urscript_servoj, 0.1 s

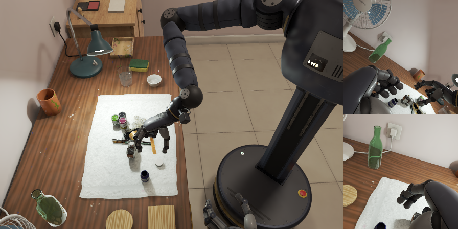R joints 59 61 -86 115 17 -75 128, 549 -303 910, 36 18 -91, 62 -78 9, 67, tips 15 6 125, 24 88 126, 6 88 125, -10 41 66, -22 39 59. L joints 66 27 -90 59 -6 52 153, 574 -8 992, -54 -82 -16, -83 55 -1, 67, tips 15 -6 124, 21 -88 125, 4 -88 125, -13 -89 122, -28 -90 109. Torso joints 746. Camera 868 73 1653, -48 -44 -76, -67 74 0
servoj([1.0284, 1.0674, -1.4937, 2.0071, 0.3028, -1.3060, 2.2293]) # right
rq_move(78) # right
set_thumb([0.015, 0.006, 0.125]) # right
set_index([0.024, 0.088, 0.126]) # right
set_middle([0.006, 0.088, 0.125]) # right
set_ring([-0.010, 0.041, 0.066]) # right
set_little([-0.022, 0.039, 0.059]) # right
servoj([1.1461, 0.4775, -1.5729, 1.0361, -0.1062, 0.9013, 2.6751]) # left
rq_move(76) # left
set_thumb([0.015, -0.006, 0.124]) # left
set_index([0.021, -0.088, 0.125]) # left
set_middle([0.004, -0.088, 0.125]) # left
set_ring([-0.013, -0.089, 0.122]) # left
set_little([-0.028, -0.090, 0.109]) # left
set_torso([0.746])

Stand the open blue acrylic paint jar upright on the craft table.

halt
